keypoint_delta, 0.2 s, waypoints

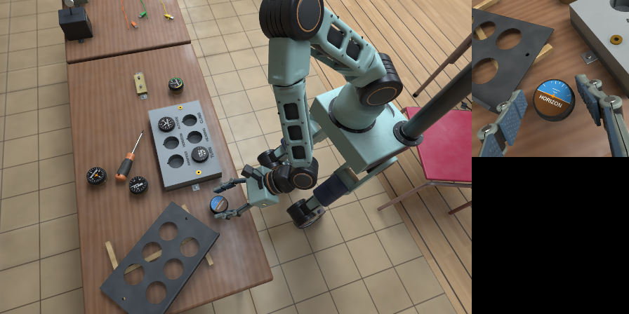R 4 819 268, -72 69 -6, -9 0 100, 70. Base. Camera 874, 5 89 46, 100 -6 0

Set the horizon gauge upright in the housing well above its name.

R500500500496500540503500460
